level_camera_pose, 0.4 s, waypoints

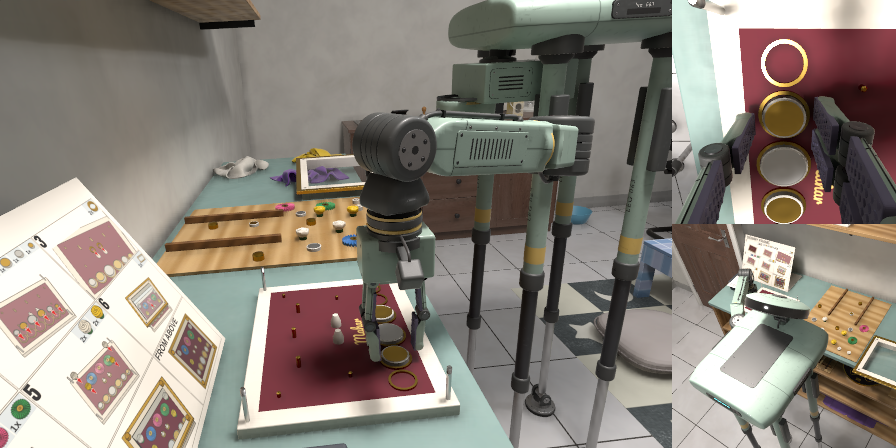R 58 333 469, 0 100 0, -100 0 -9, 44. Base. Camera 383, -2 35 94, 100 5 0
R514583367500600500400500491044 B500500500

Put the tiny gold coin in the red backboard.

R509568377500600500400500491036
